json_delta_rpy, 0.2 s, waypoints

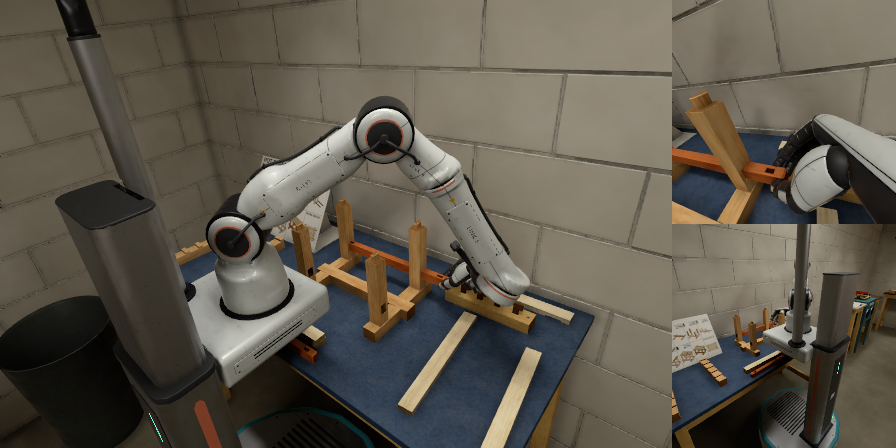R 522 -226 94, 0 70 -71, 100 2 1, 13, tips 22 48 176, 33 83 178, 9 82 178, -14 61 80, -31 59 72. Base. Camera -316 -684 804, 61 64 -47, 68 -72 -10

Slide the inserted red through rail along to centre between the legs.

{"arm": {"position": {"x": 0.3, "y": 22.1, "z": 0.1}, "rotation": {"roll": 0.0, "pitch": -0.1, "yaw": 0.0}, "grip": 0.00, "thumb": {"thumb_x": 3.8, "thumb_y": 35.6, "thumb_z": -14.6}, "index": {"index_x": -3.1, "index_y": -17.9, "index_z": -7.0}, "middle": {"middle_x": -1.6, "middle_y": -18.0, "middle_z": -8.9}, "ring": {"ring_x": -0.2, "ring_y": 0.4, "ring_z": -0.3}, "little": {"little_x": 0.7, "little_y": -0.4, "little_z": 0.5}}, "base": {"forward": 0.1, "left": -0.2, "turn_left": 0.0}}
